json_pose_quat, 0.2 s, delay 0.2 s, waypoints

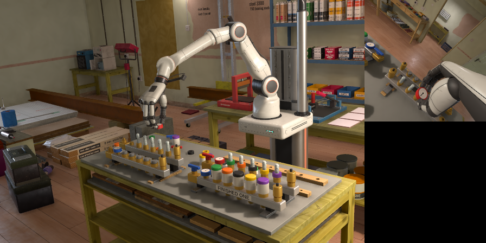R 723 -165 228, -1 1 -100, 99 13 0, 32, tips 21 38 176, 34 93 178, 9 91 178, -14 61 79, -31 60 72. Base. Camera 1916 1269 742, -66 -70 -27, -71 70 -8
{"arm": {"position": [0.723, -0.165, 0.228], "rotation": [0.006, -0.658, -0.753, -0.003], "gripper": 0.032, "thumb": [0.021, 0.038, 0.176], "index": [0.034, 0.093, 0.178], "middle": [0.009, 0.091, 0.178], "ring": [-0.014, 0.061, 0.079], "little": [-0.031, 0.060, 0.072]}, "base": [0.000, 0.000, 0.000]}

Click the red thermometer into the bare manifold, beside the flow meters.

{"arm": {"position": [0.731, -0.218, 0.229], "rotation": [0.004, -0.631, -0.776, -0.001], "gripper": 0.018, "thumb": [0.024, 0.060, 0.170], "index": [0.032, 0.079, 0.174], "middle": [0.009, 0.081, 0.174], "ring": [-0.015, 0.060, 0.080], "little": [-0.031, 0.059, 0.072]}}
